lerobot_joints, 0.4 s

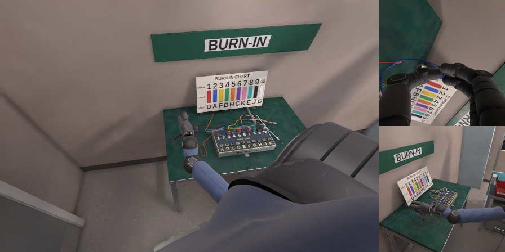R joints -12 12 -7 112 38 -32 -22, 715 -436 168, 83 -46 -31, 45 23 86, 0, tips 0 -13 158, 15 6 159, -15 12 162. Torso joints 942. Base. Head -35 50. Camera 115 -48 953, 53 -37 -77, -57 -82 0
{"j1.pos": -11.7, "j2.pos": 11.9, "j3.pos": -6.9, "j4.pos": 112.4, "j5.pos": 37.7, "j6.pos": -31.6, "j7.pos": -21.8, "grip.pos": 0, "thumb_x.pos": 0.0, "thumb_y.pos": -12.5, "thumb_z.pos": 158.1, "index_x.pos": 15.2, "index_y.pos": 5.9, "index_z.pos": 158.6, "middle_x.pos": -15.2, "middle_y.pos": 12.3, "middle_z.pos": 162.0, "t1.pos": 941.8, "forward.pos": 0.0, "left.pos": 0.0, "turn_left.pos": 0.0, "pan.pos": -34.9, "tilt.pos": 50.1}

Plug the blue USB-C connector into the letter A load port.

{"j1.pos": -20.6, "j2.pos": 11.1, "j3.pos": -1.6, "j4.pos": 110.5, "j5.pos": 28.9, "j6.pos": -3.6, "j7.pos": 19.7, "grip.pos": 0, "thumb_x.pos": 0.0, "thumb_y.pos": -7.7, "thumb_z.pos": 155.5, "index_x.pos": 15.2, "index_y.pos": 4.6, "index_z.pos": 157.8, "middle_x.pos": -15.2, "middle_y.pos": 4.6, "middle_z.pos": 157.7, "t1.pos": 941.0, "forward.pos": -0.1, "left.pos": 0.0, "turn_left.pos": 0.0, "pan.pos": -34.8, "tilt.pos": 50.0}
